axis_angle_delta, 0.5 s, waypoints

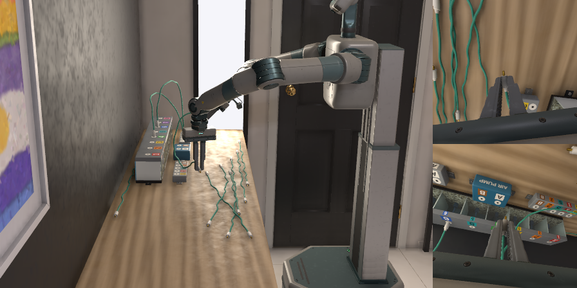R 704 -103 178, 70 12 -70, -17 98 0, 10. L 696 277 95, 1 -4 -100, 96 28 0, 12. Base. Camera 647 2375 827, -1 -96 -29, -100 1 1

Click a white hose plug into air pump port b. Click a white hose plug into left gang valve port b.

right position: 0.0 1.8 0.1; rotation: 0.55 -0.79 0.26 0.1; gripper: 0.0
left position: 0.0 7.8 -1.6; rotation: 0.74 0.12 -0.66 20.8; gripper: 0.0
base: 0.0 0.0 0.0
